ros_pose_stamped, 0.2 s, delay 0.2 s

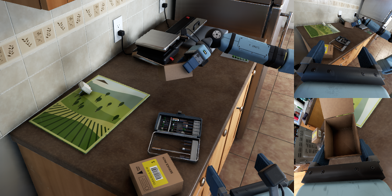R 484 -531 128, 84 29 -47, 3 -87 -48, 79. L 612 37 246, 0 -100 -7, -100 0 2, 94. Camera 865 305 661, -22 -77 -60, -96 27 0
right_pose: {position: {x: 0.4838, y: -0.5311, z: 0.1282}, orientation: {x: -0.850, y: 0.106, z: -0.464, w: 0.227}}
right_gripper: {position: 0.0788}
left_pose: {position: {x: 0.6122, y: 0.0366, z: 0.2457}, orientation: {x: 0.522, y: -0.512, z: 0.476, w: 0.489}}
left_gripper: {position: 0.0940}

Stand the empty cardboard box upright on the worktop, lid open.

right_pose: {position: {x: 0.4289, y: -0.5467, z: 0.0863}, orientation: {x: -0.874, y: -0.005, z: -0.484, w: 0.047}}
right_gripper: {position: 0.0746}
left_pose: {position: {x: 0.6122, y: 0.0367, z: 0.2457}, orientation: {x: 0.522, y: -0.512, z: 0.476, w: 0.489}}
